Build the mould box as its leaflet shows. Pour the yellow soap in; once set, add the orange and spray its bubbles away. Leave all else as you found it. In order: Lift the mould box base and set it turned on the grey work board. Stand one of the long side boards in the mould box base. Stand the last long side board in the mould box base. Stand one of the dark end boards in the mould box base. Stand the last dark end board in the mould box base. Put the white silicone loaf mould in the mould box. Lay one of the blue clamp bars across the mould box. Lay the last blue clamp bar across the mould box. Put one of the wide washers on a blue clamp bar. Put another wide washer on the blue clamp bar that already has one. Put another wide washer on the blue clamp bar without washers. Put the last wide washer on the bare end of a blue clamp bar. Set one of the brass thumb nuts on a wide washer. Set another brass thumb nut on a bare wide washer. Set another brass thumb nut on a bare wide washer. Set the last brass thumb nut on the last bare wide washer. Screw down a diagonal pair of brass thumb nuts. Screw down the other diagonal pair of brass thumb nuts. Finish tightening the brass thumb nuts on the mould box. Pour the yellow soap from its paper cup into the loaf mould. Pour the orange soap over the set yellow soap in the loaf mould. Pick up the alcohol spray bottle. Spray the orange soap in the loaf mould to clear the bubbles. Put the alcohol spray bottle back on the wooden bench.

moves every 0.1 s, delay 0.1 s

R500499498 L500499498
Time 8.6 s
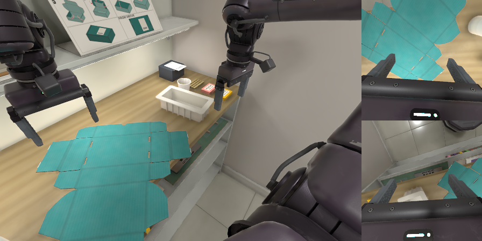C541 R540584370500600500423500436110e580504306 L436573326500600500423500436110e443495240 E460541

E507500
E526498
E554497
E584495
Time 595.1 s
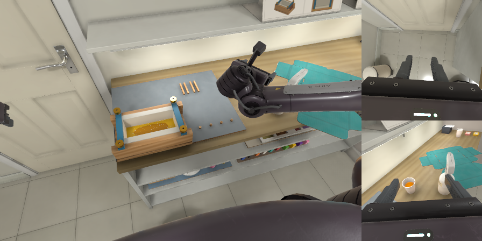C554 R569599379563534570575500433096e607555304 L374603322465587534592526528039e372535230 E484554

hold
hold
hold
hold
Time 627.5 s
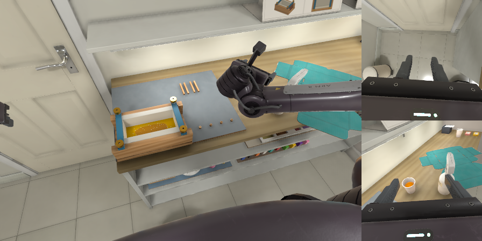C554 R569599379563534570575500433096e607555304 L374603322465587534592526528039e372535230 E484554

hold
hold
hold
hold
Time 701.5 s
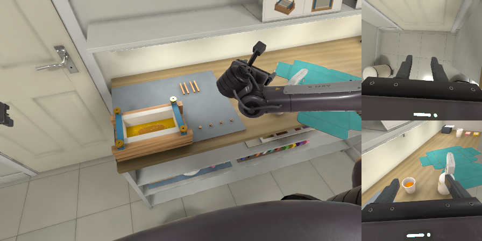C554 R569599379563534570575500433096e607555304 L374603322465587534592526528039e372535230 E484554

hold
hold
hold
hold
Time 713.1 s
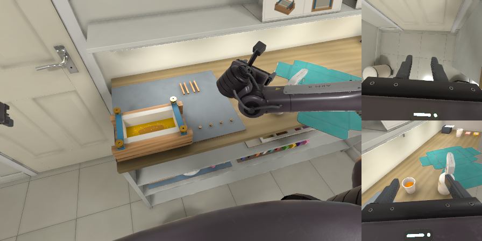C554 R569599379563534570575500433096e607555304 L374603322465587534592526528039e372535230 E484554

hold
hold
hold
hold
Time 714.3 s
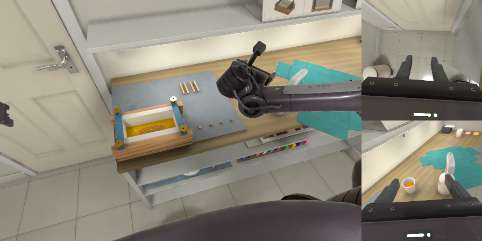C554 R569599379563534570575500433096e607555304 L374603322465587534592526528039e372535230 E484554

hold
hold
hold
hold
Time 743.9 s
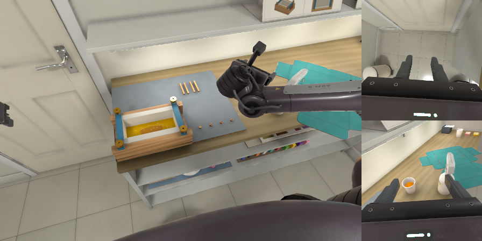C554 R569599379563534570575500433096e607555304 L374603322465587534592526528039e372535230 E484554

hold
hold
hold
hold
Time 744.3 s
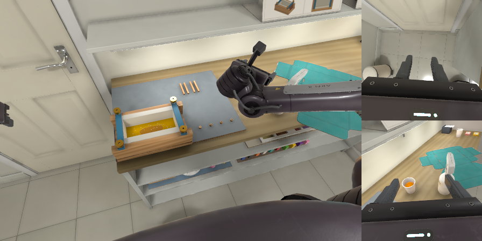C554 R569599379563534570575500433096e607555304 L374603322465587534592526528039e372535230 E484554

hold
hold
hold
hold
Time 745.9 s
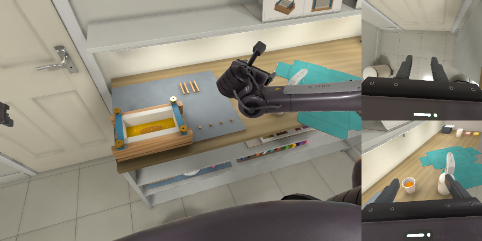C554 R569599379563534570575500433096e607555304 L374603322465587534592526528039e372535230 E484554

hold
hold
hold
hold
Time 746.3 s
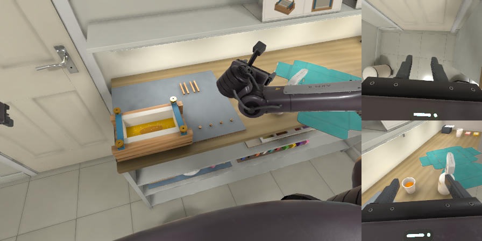C554 R569599379563534570575500433096e607555304 L374603322465587534592526528039e372535230 E484554

hold
hold
hold
hold
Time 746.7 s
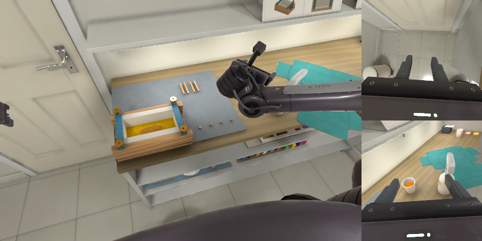C554 R569599379563534570575500433096e607555304 L374603322465587534592526528039e372535230 E484554

hold
hold
hold
hold
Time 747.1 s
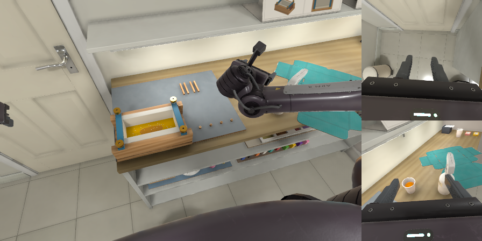C554 R569599379563534570575500433096e607555304 L374603322465587534592526528039e372535230 E484554

hold
hold
hold
hold
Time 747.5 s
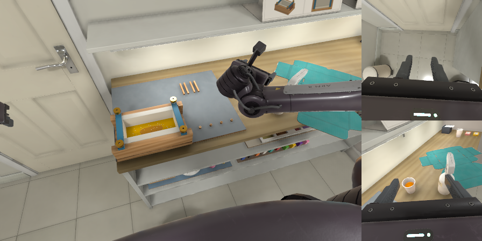C554 R569599379563534570575500433096e607555304 L374603322465587534592526528039e372535230 E484554

hold
hold
hold
hold
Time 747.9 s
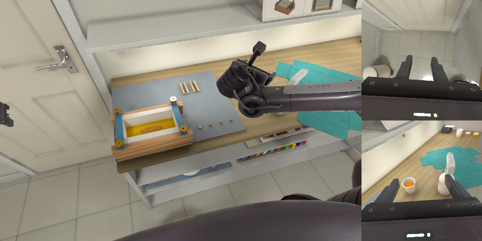C554 R569599379563534570575500433096e607555304 L374603322465587534592526528039e372535230 E484554

hold
hold
hold
hold
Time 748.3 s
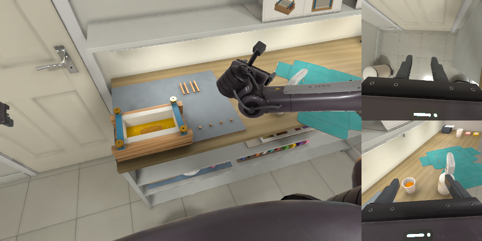C554 R569599379563534570575500433096e607555304 L374603322465587534592526528039e372535230 E484554

hold
hold
hold
hold
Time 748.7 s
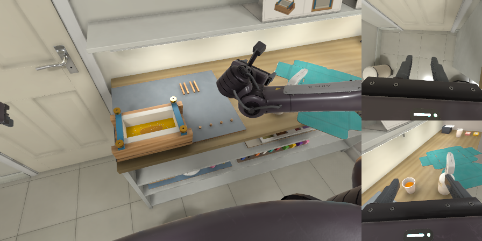C554 R569599379563534570575500433096e607555304 L374603322465587534592526528039e372535230 E484554

hold
hold
hold
hold
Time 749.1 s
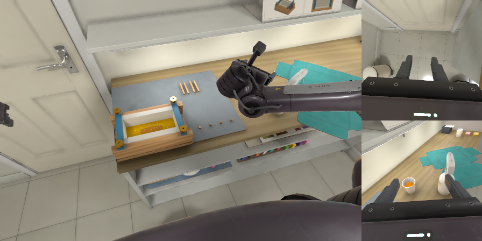C554 R569599379563534570575500433096e607555304 L374603322465587534592526528039e372535230 E484554

hold
hold
hold
hold
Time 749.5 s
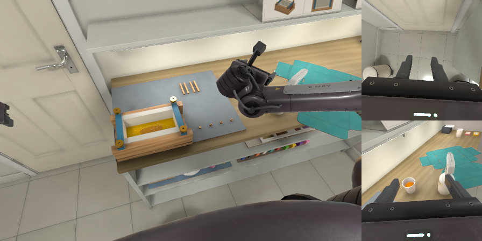C554 R569599379563534570575500433096e607555304 L374603322465587534592526528039e372535230 E484554

hold
hold
hold
hold
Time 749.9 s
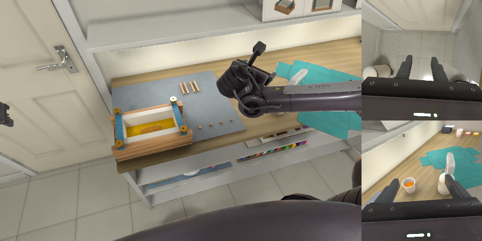C554 R569599379563534570575500433096e607555304 L374603322465587534592526528039e372535230 E484554

hold
hold
hold
hold
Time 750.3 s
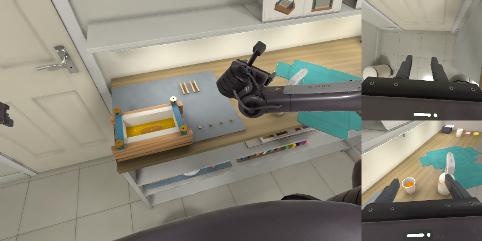C554 R569599379563534570575500433096e607555304 L374603322465587534592526528039e372535230 E484554

hold
hold
hold
hold
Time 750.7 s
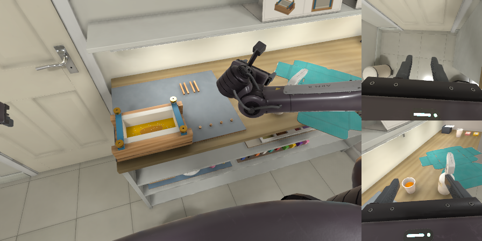C554 R569599379563534570575500433096e607555304 L374603322465587534592526528039e372535230 E484554

hold
hold
hold
hold
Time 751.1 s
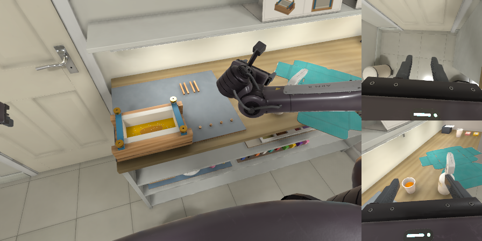C554 R569599379563534570575500433096e607555304 L374603322465587534592526528039e372535230 E484554

hold
hold
hold
hold
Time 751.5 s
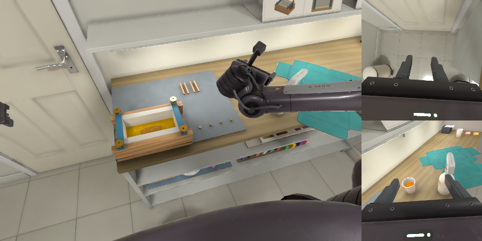C554 R569599379563534570575500433096e607555304 L374603322465587534592526528039e372535230 E484554

hold
hold
hold
hold
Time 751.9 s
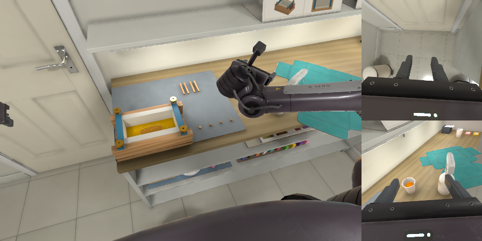C554 R569599379563534570575500433096e607555304 L374603322465587534592526528039e372535230 E484554

hold
hold
hold
hold
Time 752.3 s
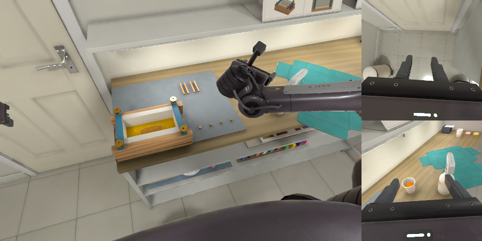C554 R569599379563534570575500433096e607555304 L374603322465587534592526528039e372535230 E484554

hold
hold
hold
hold
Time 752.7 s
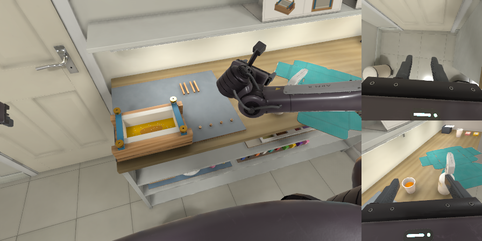C554 R569599379563534570575500433096e607555304 L374603322465587534592526528039e372535230 E484554

hold
hold
hold
hold
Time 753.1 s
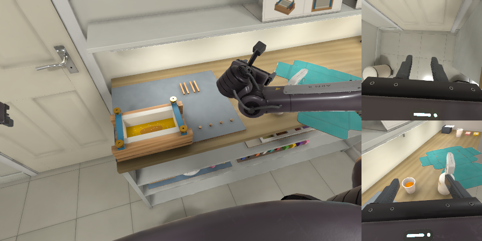C554 R569599379563534570575500433096e607555304 L374603322465587534592526528039e372535230 E484554

hold
hold
hold
hold
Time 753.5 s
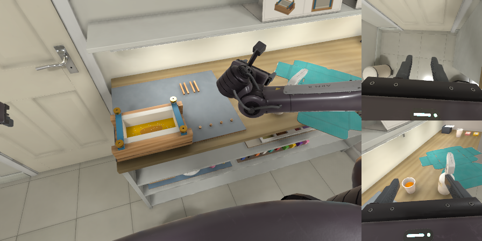C554 R569599379563534570575500433096e607555304 L374603322465587534592526528039e372535230 E484554

hold
hold
hold
hold
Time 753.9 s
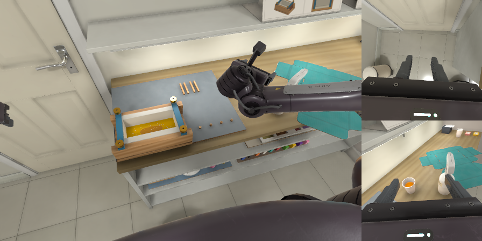C554 R569599379563534570575500433096e607555304 L374603322465587534592526528039e372535230 E484554

hold
hold
hold
hold
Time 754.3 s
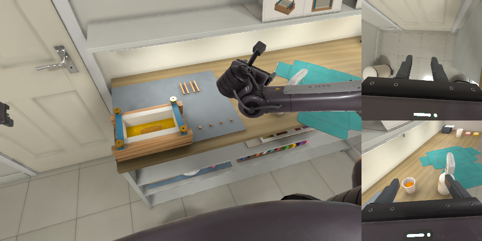C554 R569599379563534570575500433096e607555304 L374603322465587534592526528039e372535230 E484554

hold
hold
hold
hold
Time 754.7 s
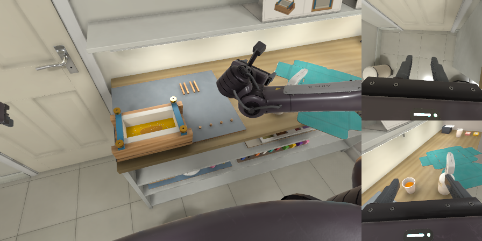C554 R569599379563534570575500433096e607555304 L374603322465587534592526528039e372535230 E484554

hold
hold
hold
hold
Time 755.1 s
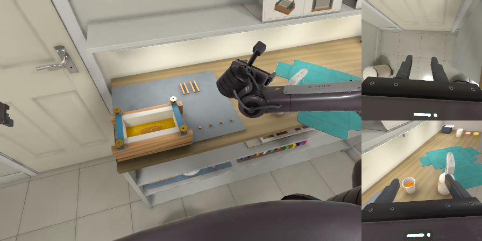C554 R569599379563534570575500433096e607555304 L374603322465587534592526528039e372535230 E484554

hold
hold
hold
hold
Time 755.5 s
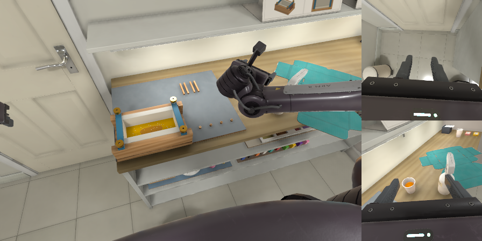C554 R569599379563534570575500433096e607555304 L374603322465587534592526528039e372535230 E484554

hold
hold
hold
hold
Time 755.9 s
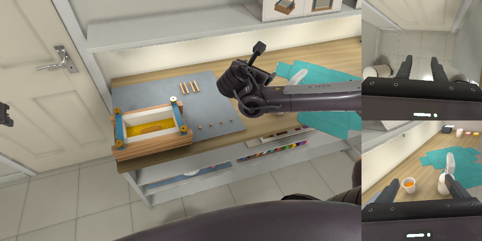C554 R569599379563534570575500433096e607555304 L374603322465587534592526528039e372535230 E484554

hold
hold
hold
hold
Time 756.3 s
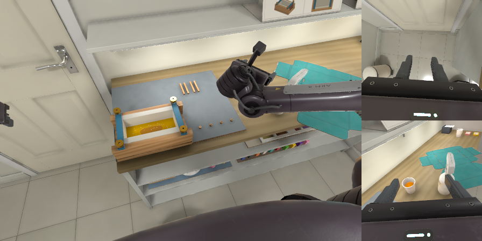C554 R569599379563534570575500433096e607555304 L374603322465587534592526528039e372535230 E484554

hold
hold
hold
hold
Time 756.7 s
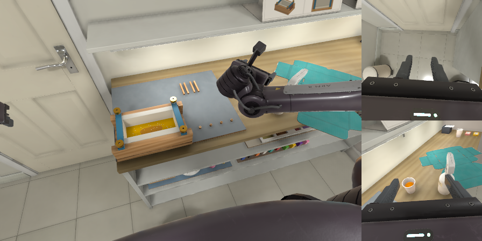C554 R569599379563534570575500433096e607555304 L374603322465587534592526528039e372535230 E484554

hold
hold
hold
hold
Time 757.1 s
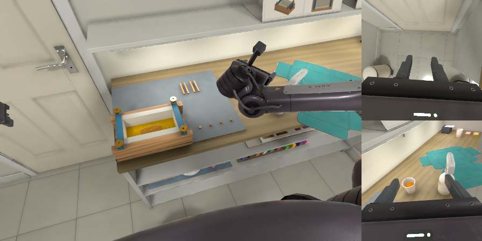C554 R569599379563534570575500433096e607555304 L374603322465587534592526528039e372535230 E484554

hold
hold
hold
hold
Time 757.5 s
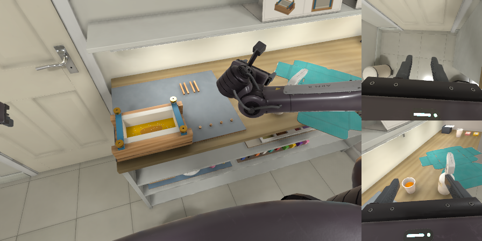C554 R569599379563534570575500433096e607555304 L374603322465587534592526528039e372535230 E484554

hold
hold
hold
hold
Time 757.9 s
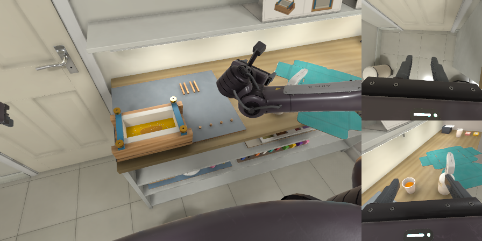C554 R569599379563534570575500433096e607555304 L374603322465587534592526528039e372535230 E484554

hold
hold
hold
hold
